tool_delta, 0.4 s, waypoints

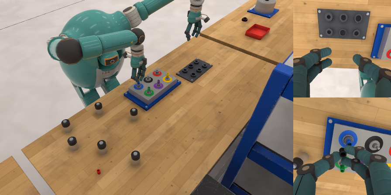R -52 719 881, -1 100 0, 48 0 88, 2, tips 0 -11 144, 12 12 146, -12 5 144. L 242 629 1139, 0 100 1, -69 1 -73, 40, tips 0 29 145, 12 -28 147, -12 -27 146. Base. Camera 1700, -1 70 72, 100 2 0

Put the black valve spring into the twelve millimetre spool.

R490583503500500499498t500504498i500492497m500500500 L500500500500500500501t500500500i500500500m500500500 B500500500
